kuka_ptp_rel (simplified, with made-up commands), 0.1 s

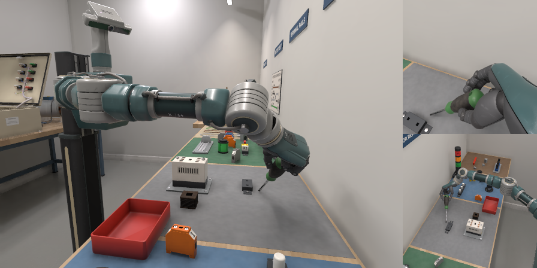R joints 87 36 -88 37 133 -61 -14, 736 -215 127, -16 60 -79, 97 26 0, 28, tips 15 24 125, 24 66 125, 7 68 126, -10 40 62, -21 40 56. Torso joints 596. Base. Camera 713 -770 302, -30 94 -19, 95 30 0

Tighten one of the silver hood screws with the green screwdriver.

PTP_REL {A1 -0.12, A2 0.16, A3 0.26, A4 0.29, A5 0.18, A6 0.08, A7 0.05}
GRIP(13.1)
